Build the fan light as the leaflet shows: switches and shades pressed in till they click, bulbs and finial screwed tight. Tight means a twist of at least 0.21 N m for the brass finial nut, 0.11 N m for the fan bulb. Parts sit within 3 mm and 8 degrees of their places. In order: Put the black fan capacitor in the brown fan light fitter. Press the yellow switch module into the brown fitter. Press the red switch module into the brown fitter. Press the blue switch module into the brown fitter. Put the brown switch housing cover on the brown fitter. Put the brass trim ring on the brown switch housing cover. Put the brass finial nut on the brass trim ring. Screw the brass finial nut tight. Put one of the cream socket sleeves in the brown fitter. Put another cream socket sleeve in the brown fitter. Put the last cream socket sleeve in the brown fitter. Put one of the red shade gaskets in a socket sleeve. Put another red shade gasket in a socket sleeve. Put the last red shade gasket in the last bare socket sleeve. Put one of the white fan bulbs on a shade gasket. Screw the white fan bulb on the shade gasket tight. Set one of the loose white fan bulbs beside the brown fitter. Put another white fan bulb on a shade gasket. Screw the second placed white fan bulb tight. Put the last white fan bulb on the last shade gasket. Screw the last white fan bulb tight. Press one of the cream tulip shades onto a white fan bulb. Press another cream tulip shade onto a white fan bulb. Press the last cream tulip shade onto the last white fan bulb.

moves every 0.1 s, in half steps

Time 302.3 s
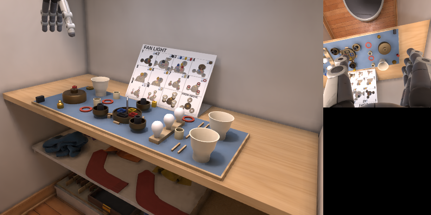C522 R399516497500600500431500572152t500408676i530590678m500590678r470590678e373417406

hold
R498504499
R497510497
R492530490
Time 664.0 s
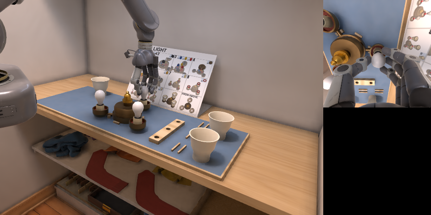C522 R482574499500600500563500577036t500473675i530520676m500532679r470520676e437444436

R499500502498604499500
R501500503500604500500
R502500501501604498500
R502500501501604498500
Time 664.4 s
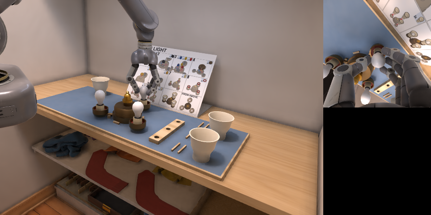C522 R482575500500600500600500507036t500473675i530519676m500532679r470519676e430445441

R502500501500606500500
R502500501500604500500
R503500499498604499500
R503500499498604499500
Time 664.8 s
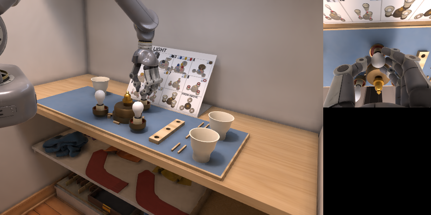C522 R482575500500600500580500440036t500472675i530519676m500532679r470519676e423448447

R503500499500594500500e464516525
R503500499501576498500
R503500499498564499500
R503500497498560499500
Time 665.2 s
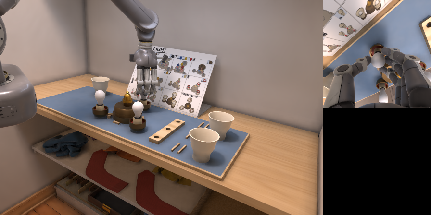C522 R483575501500600500524500403036t500473675i530519676m500532679r470519676e417451451

R503500497500560500500
R500500496500560500500
R497500497498560499500
R501500498498560499500
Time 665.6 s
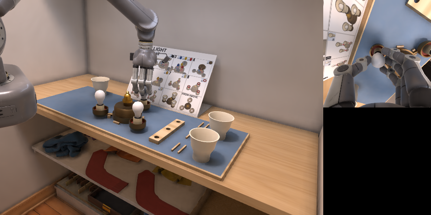C522 R483574501500600500479500402036t500473675i530519676m500532679r470519676e412454454

R502502496500560500500
R499502497500560500500
R499502497499548502500
R498502499499522502500
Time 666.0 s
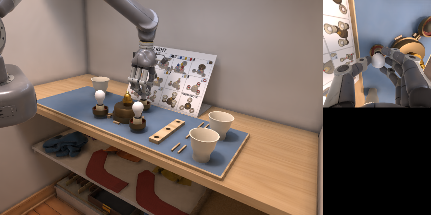C522 R483574500500600500445500416036t500473675i530519676m500532679r470519676e409457457

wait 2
Rt500506498m500492498
Rt500501500m500499500
Rt500498500i500502500m500501500r500502500
Rt500497500i500503500m500503500r500503500
Rt500496500i500505500m500504500r500505500
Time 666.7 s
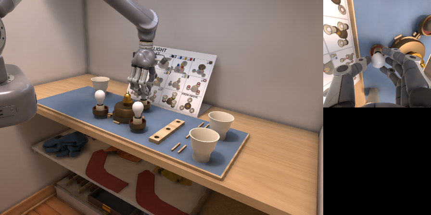C522 R483574500500600500444500417039t500471676i530520676m500533679r470520676e408457457

Rt500492500i500511501m500507500r500511501
Rt500492500i500512501m500503499r500512501
Rt500494500i500510501m500499499r500510501
Ri500506501r500506501
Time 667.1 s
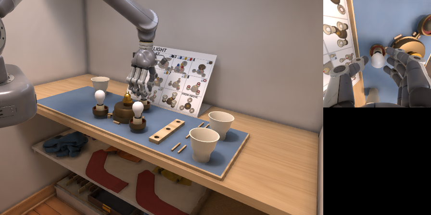C522 R483575500500600500443500418052t500463676i530532677m500538678r470532677e408457457

Rt500499500i500503501r500503501
hold
hold
R500494500t500491500i500509500m500508500r500509500
R500486500t500483500i500518500m500517500r500518500
